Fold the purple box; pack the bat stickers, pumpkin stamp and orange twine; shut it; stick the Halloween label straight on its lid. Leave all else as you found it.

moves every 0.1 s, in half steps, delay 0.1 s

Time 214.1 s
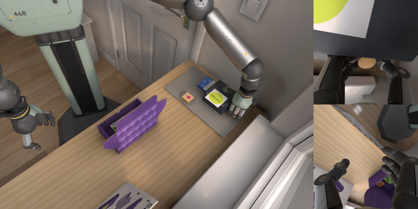C555 R409660328500600500504500600072t500454645i523544647m500544647r477544647e343558322 L608695378517599504562486577037t500529645i523488647m500474647r477483647e541590415

Li500505500
Li500505500
Lt500497499i500501499m500502499r500503499
Lt500493498i500501499m500504499r500504499
Lt500494499
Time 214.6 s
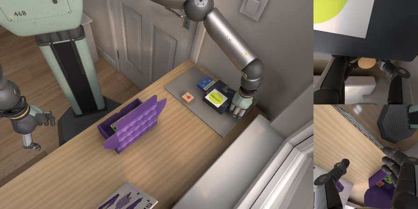C555 R410660328500600500504500600072t500454645i523544647m500544647r477544647e343558322 L608695378517599504562486577036t500528645i523494646m500475647r477483647e541590416

Lt500494498
Lt500493498i500501499m500504499r500505498
Lm500505499
Lt500493498i500501499r500506498
L495494503i500501500m500506499
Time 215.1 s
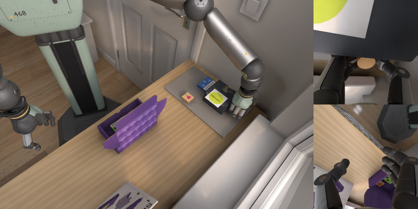C555 R410660328500600500504500600072t500454645i523544647m500544647r477544647e343558322 L608695378517599504562486577034t500526644i523495645m500475647r477484647e541590416

L495474503t500493498
L496450505
L497430503t500492498r500506498
L496420501
L487416500501500498500
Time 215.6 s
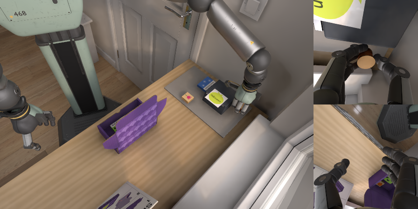C555 R410660328500600500504500600072t500454645i523544647m500544647r477544647e343558322 L608684378517598504562486577033t500526644i523496645m500475647r477484647e543584420

L473424504503500497500t500491498i500501499m500507498r500507498
L443450513508502496500
L412472518509506492500
L388486520509508492500t500491498i500501500
L371492523508508494500
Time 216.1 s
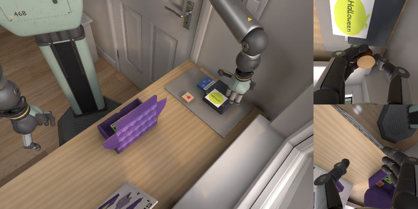C555 R410660328500600500504500600072t500454645i523544647m500544647r477544647e343558322 L593670381522597508563479575033t500526644i523497644m500475647r477484647e546575434

L360496524506508496500
L355498524503510499500
Re503504499 L353498526502514501500e498494518
L355500526504516501500e499482497
L351500525504524501500e500478481
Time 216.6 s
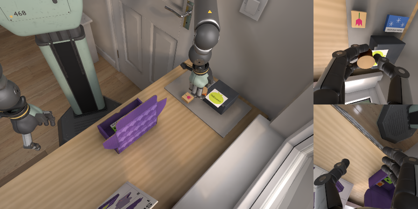C555 R409660328500600500504500600072t500454645i523544647m500544647r477544647e343559322 L556669387527596509570474567033t500526645i523497644m500475647r477484647e547575447

L349500525502534501500e498478466
L360500509501542504500e498478449
L368502491502548507500
L378506469502554507500
L387510446501560509500
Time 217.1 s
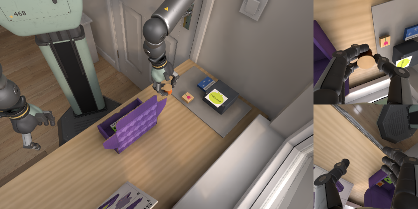C555 R409660328500600500504500600072t500454645i523544647m500544647r477544647e343559322 L519669388527596499590475536033t500526645i523497644m500475647r477484647e546570436

L400510434501556509500e474486393
L410510433501548509500e469488402
L425514432500532506500e463496406
L446518432e461504414
L469514452499502502500
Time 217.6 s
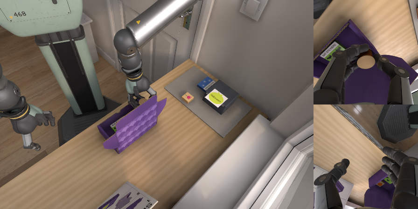C555 R409660328500600500504500600072t500454645i523544647m500544647r477544647e343559322 L495673370520598490598480497033t500526645i523497644m500475647r477484647e538567407

L487506481
hold
hold
hold
hold
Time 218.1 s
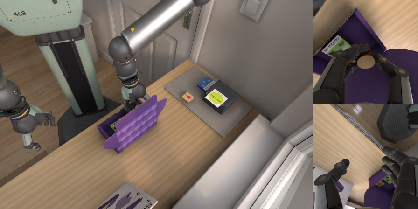C555 R409660328500600500504500600072t500454645i523544647m500544647r477544647e343559322 L492675365519598490598481497033t500526645i523497644m500475647r477484647e535567400

hold
hold
L501498503
hold
hold
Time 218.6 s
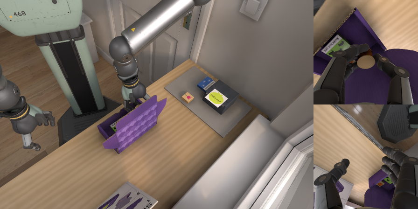C555 R409660328500600500504500600072t500454645i523544647m500544647r477544647e343559322 L493675365519598490598481497033t500526645i523497644m500475647r477484647e535567401

hold
L503526497
L509554492
L511564493
L508560494
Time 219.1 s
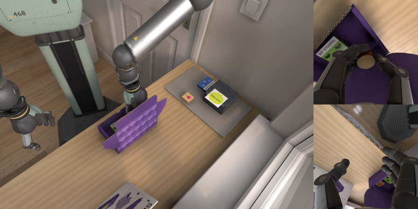C555 R409660328500600500504500600072t500454645i523544647m500544647r477544647e343559322 L494682364519598490598481497033t500526645i523497644m500475647r477484647e535571400

L503552497500502500500
L501544498e498542499
L499532502e503536505
L499522502t500493498m500506498r500506498
L497510501t500498499m500502499r500502499
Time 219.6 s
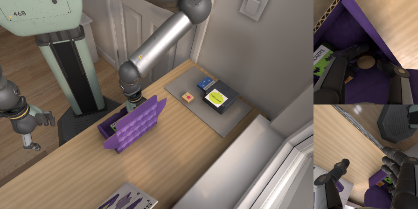C555 R409660328500600500504500600072t500454645i523544647m500544647r477544647e343559322 L495695363519598491598481496033t500526645i523497644m500475647r477484647e535582399

Lt500501500m500499500r500499500
Li500499500
Lt500501500i500498500m500499500r500499500
Lm500498500r500498500
Lt500503500i500496500m500496500r500496500
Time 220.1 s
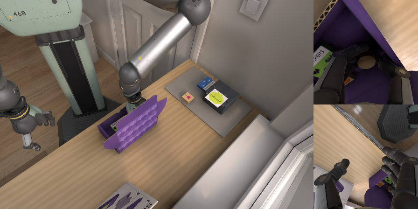C555 R409660328500600500504500600072t500454645i523544647m500544647r477544647e343559322 L495696363519598490598481496036t500528645i523496644m500474647r477482647e535583399

Lt500507500i500490501m500493500r500490500
Lt500512500i500483502m500492500r500487500
Lt500512500i500481502m500495500
Lt500510500i500482501m500498500r500494500
Lt500507500i500487501
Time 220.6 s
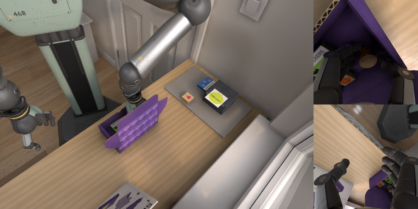C555 R409660328500600500504500600072t500454645i523544647m500544647r477544647e343559322 L495696363519598490598481496054t500538645i523479646m500466647r477470647e535583399

Li500492500
hold
Lt500501500
Lt500498500m500503500
Lt500495500
L499494502m500502500
L499478502500498500500t500495500
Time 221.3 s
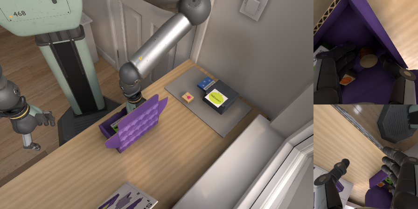C555 R409660328500600500504500600072t500454645i523544647m500544647r477544647e343559322 L495696363519598490598481496054t500540645i523469646m500468647r477469647e535583399

L499458502t500495500i500501500m500502500r500501500
L496444505499494504500t500495500
L494438506498490508500t500495500i500503500m500503500r500503500
L492434510496486511500t500495500
L492436510496484511500t500498500i500500501m500501500r500501500
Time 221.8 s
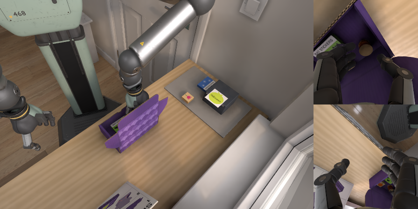C555 R409660328500600500504500600072t500454645i523544647m500544647r477544647e343559322 L495683364515598490599485502046t500534645i523470646m500471647r477470647e537577404

L494456506496490507500t500493499i500503500m500504500r500504499
Lt500499500i500501500m500501500r500501500
Lt500497499i500503499m500502499r500502499
Lt500500501i500500499m500499500r500499500
Li500499500 B500500501
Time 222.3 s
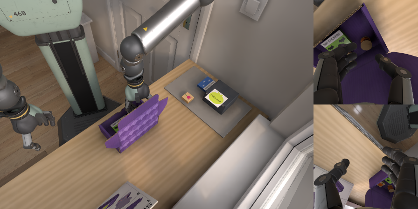C555 R409660328500600500504500600072t500454645i523544647m500544647r477544647e343559322 L494676365511599488599489508039t500530644i523473646m500473646r477473646e540573410

Li500499500 B501496509
B502489523
B503482539
Lt500500499 B504477551
B506472562
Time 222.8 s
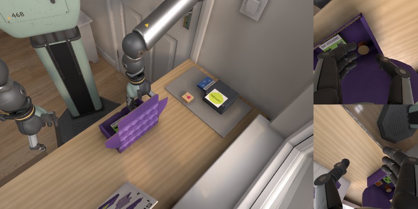C555 R414660327500600500495500600072t500454645i523544647m500544647r477544647e347559317 L495676371512599489598489516040t500530645i523472646m500472647r477472646e538573417

B507469567
B507468571
B506471565
B505475558
B504479548
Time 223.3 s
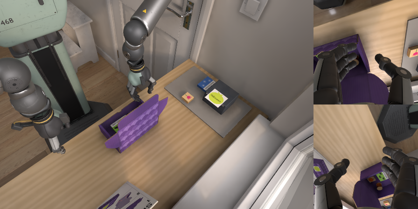C555 R428661324500600500471500596072t500454645i523544647m500544647r477544647e366559299 L496676388515599493591489540040t500530645i523472646m500472647r477472646e526573443

B503485534
B502492517
hold
hold
hold
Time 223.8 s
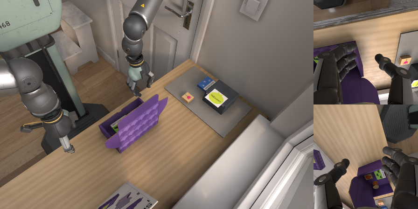C555 R434661325499600500463500593072t500454645i523544647m500544647r477544647e375559292 L495676393515599494587489548040t500530645i523472646m500472647r477472646e519573454

hold
hold
R502500501501498496500r500501500 L498500493498498499500
R524510504509484486500t500498500i500502500m500502500r500503500 L507506466491486503500
R548522507517468474500r500502500 L515514440484474505500t500495499i500502499m500503499r500503499
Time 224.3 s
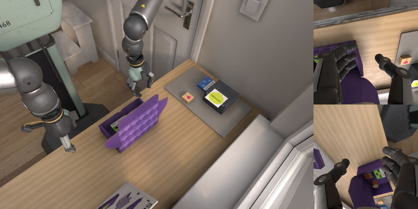C555 R435661325502600501461499592072t500454645i523544647m500544647r477544647e375559292 L496676392515599493586490550040t500530645i523472646m500472647r477472646e519573453

R560526509519462466500t500496500i500504500m500504500r500504500 L516522438484472505500t500499500i500501500m500501500r500501500
R559524505519464466500t500498500i500502500m500502500r500501500 L512526451486480504500t500496500i500504500m500504500r500504500
R549520497512476477500t500496500i500504500m500504500r500504500 L506532475491490501500t500497501m500504501r500504501
R540518492506488487500t500499500i500501500m500501500r500502500 L503538490i500504500m500504500
R535516488t500495500i500504500m500504500r500505500 L501540498t500498500i500501500m500501500r500501500
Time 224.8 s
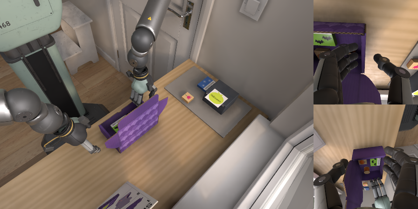C555 R450667326522596519436500577080t500451645i523548647m500548647r477548647e369569289 L499684379514598485576500565033t500526645i523476646m500476647r477476647e519579450

R530512486501498498500t500495500i500505500m500504500r500505500 L503538499t500492498i500504500m500504499r500504499e499514485
R516506490m500504500r500504500 L500524500t500499500i500500501m500501500r500502500e501508492
Lt500496500i500503500m500505500r500505500
Lt500497501i500504500r500504500
R497498501 Li500505500m500504500r500505500
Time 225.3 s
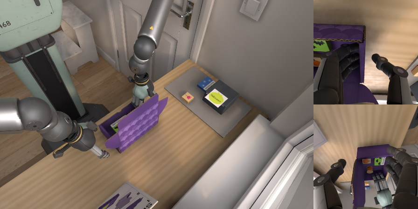C555 R456670323523595520435500576088t500446645i523553647m500552647r477552647e373571290 L500691379513598484576500565025t500522644i523478646m500480646r477480647e519582448

Lt500496500i500505500m500505500r500505500
Lt500495500i500505500m500505500r500505500
Lt500495500i500505500m500505500r500505500
Lt500496500i500505500m500505500r500505500
Lt500495500i500505500m500505500r500505500
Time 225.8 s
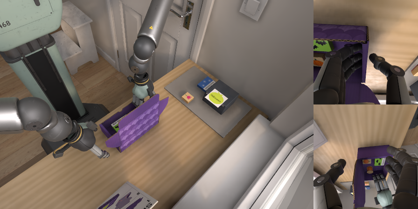C555 R456670323523595520435500576089t500446645i523553647m500552647r477553647e373571290 L500691379514598484576500565013t500516645i523485647m500486647r477486647e519582448

Lt500495500i500505500m500505500r500505500
Li500505500m500506500r500505500
Lt500495498i500503499m500504499r500503499
Lt500483492i500509496m500509496r500509496
Lt500473484i500514493m500514493r500514493
Lt500471482i500515493m500515492r500515492
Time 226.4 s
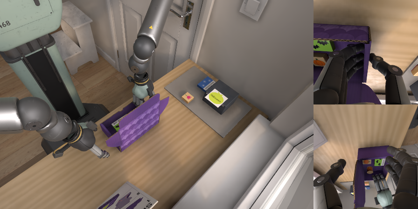C555 R456670324523595520435500576089t500446645i523553647m500552647r477553647e373571290 L500691379514598484576500565005t500513645i523489647m500490647r477491647e519582448

Lt500471482i500516493m500516492r500516492
Lt500472483
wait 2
R513500525501502498500t500499500i500501500m500502500r500501500
R524502548i500500499m500501500
R509502556500502500500i500501500m500502500r500502500e532502512
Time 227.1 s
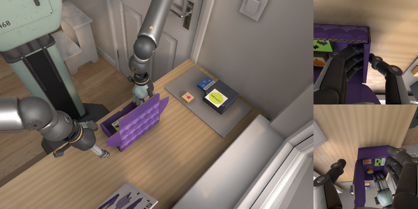C555 R457670325524595520436500577089t500446645i523553647m500552647r477553647e374572290 L500691379513598484576500565003t500512644i523490646m500490646r477491646e519582448

R487502553r500501500
R476502555498500499500t500499500i500501500
R475506557497500497500
R491508560490500491500
R515508557484500484500 Li500513494r500518492
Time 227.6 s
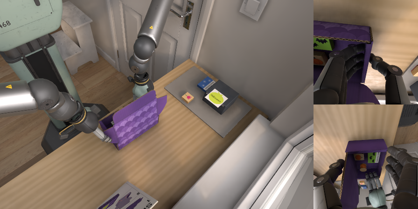C555 R456671340525595518437502577093t500443645i523554647m500554647r477554647e379573292 L500691379513598484576500564003t500512644i523491646m500491646r477490646e519582448

R538506546478498482500
R554506528476498482500t500503500e560502534 Li500510495r500521491
R559504507482500484500t500504500e551502529
R555504493489500490500e537506522
R547506484495498496500e526504517 Li500512495r500517493
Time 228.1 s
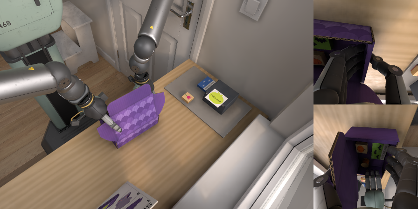C555 R466673348539592502439525575094t500443644i523554647m500554647r477554647e391574298 L501691380514598484577500564004t500512644i523492646m500491646r477491646e519582448

R542508482498498499500t500503501e521508513 Li500513494m500514494r500514494
R526508490e517504512
Rt500503501e518504510 Li500516493r500510495
Rt500504501
hold
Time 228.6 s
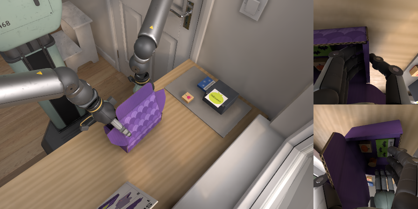C555 R474673344543590500440528575093t500443644i523554647m500554647r477554647e393575299 L501691380514598485576499565004t500513644i523489646m500492646r477495646e519582448

hold
hold
Rt500503501
R499506510
R480502523499496508500
R457498534503498511500
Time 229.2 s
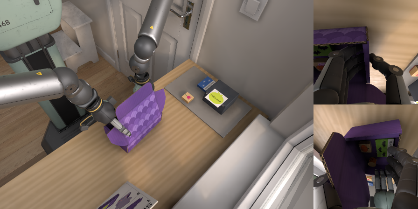C555 R473673345543590500440528575092t500444645i523554647m500554647r477554647e393575299 L501691380514598485575499566004t500513644i523489646m500492646r477495646e519582448

R441498533508498513500
R437500526512498514500
R457502515t500505501 Lt500470482i500511495r500515493
R484500505502498507500 Li500509496r500518492
hold
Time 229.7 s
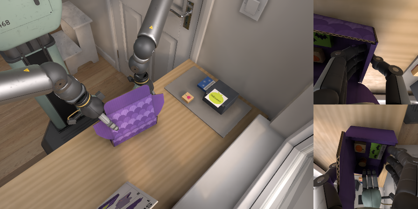C555 R461673351536593507438518576093t500443645i523554647m500554647r477554647e389575297 L500691379514598484577500564004t500513644i523494645m500492646r477489647e519582448

Rt500505501 Li500508496r500520491
R497500497
R491498476505498504500
R486496453510500509500t500505500
R481494441511500510500
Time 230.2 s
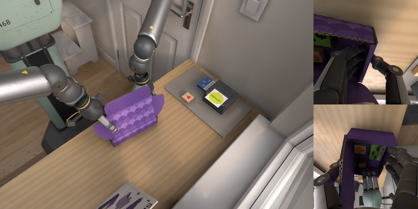C555 R460673348533594509437515576091t500445646i523554647m500554647r477554647e387575296 L500691379513598484577500564004t500513644i523494645m500492646r477489647e519582448

R478494445510500509500e458488480
R474494450510500508500e459490483 L497504501
R471494459510500508500t500499500 L497506501
R470496488506500506500t500497500 L497506501
R471498518
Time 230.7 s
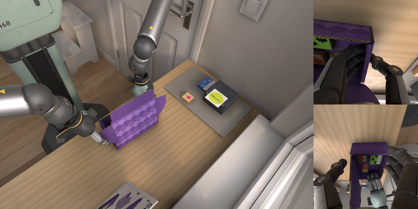C555 R454672335526595518437502577089t500448645i523554647m500554647r477554647e375573290 L500691379514598484577500564003t500512644i523492646m500491646r477490647e519583448

R472498533
R474500536502500501500t500498500
R476500534
R476498534501500503500t500500499
R482498536t500502499
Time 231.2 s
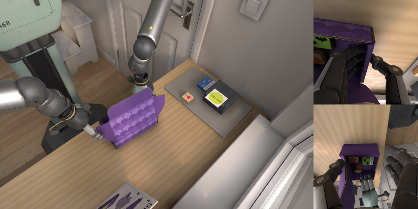C555 R447672343525595519437501578094t500442645i523554647m500554647r477554647e374574290 L500691379514598484577500564003t500512644i523493645m500491646r477490647e519583448

R491498535
R496498524t500504500
Rt500505501
Rt500505501
Rt500506501
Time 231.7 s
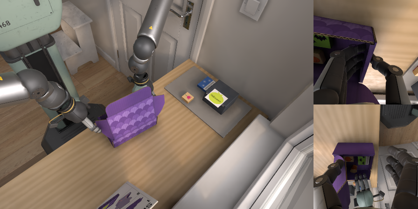C555 R445672349524595519437500578095t500442644i523554647m500554647r477554647e376574291 L500691379513598483577500564003t500512644i523493645m500491646r477489647e519583448

Lt500471483i500508497m500515493r500521490
hold
Rt500505501
hold
hold
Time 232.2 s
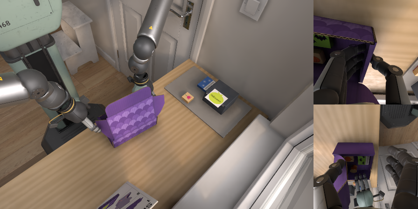C555 R445672349524595519437500578092t500444645i523554647m500554647r477554647e376574291 L500691379513598483577500564003t500512644i523493645m500491646r477489647e519583448

Rt500504500
hold
R517498506e518494508
R539500510499498497500
R548504514492498493500
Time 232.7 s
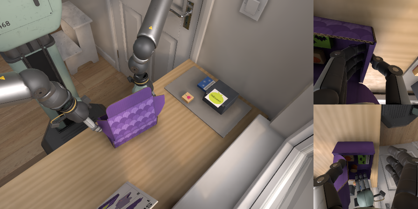C555 R448672349524595519437500577090t500446645i523554647m500554647r477554647e377574291 L500691379514598484577500564003t500512644i523493645m500491646r477490646e519583448

R550506514485500487500
R549506512484500484500t500500501
R548508507483500486500
R547508503485500487500t500498500 Li500510496r500518491
R547506498487500489500t500498500
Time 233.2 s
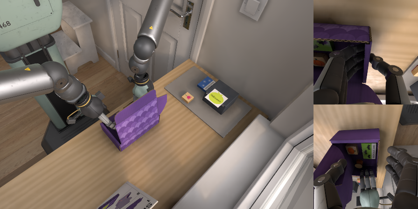C555 R462674352534594507438517576089t500448646i523554647m500554647r477554647e389575297 L500691379514598484576500565003t500512644i523491646m500491646r477492646e519583448

R543506491490500491500t500497500
R538506487492498493500t500496500
R534504486494498494500 Li500512495r500516492
R530502485t500496499e514496509
R526502485t500496499e511500506
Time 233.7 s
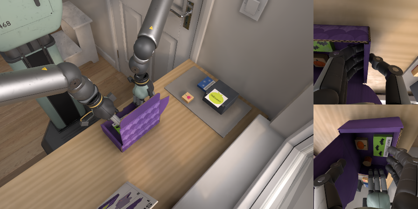C555 R473675349541591500439527574090t500446646i523554647m500554647r477554647e396576301 L500691379514598484576500565003t500512644i523490646m500491646r477492646e519583448

R524500485e507502504
R514500490 Li500515494
Rt500496499
R499498497t500495499
hold
